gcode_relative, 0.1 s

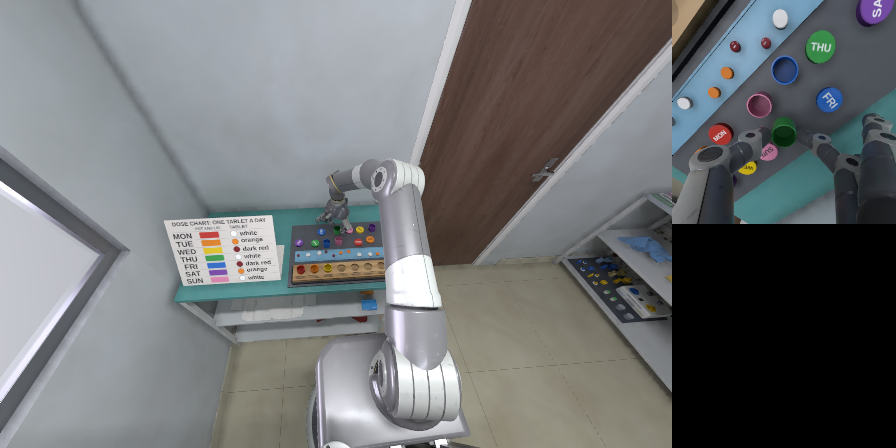R 725 71 71, 0 0 -100, 73 69 0, 31, tips 0 -28 176, 30 108 170, 0 26 178, -30 107 169. Base. Camera 18 149 921, 65 -6 -76, -10 -100 0

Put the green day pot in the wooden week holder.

G91 G1 X-13.3 Y0.2 Z5.2 A0.0 B0.0 C0.0 S16.4
M100 (index) 0.0 -1.1 0.6
M100 (ring) 0.0 -2.4 1.4
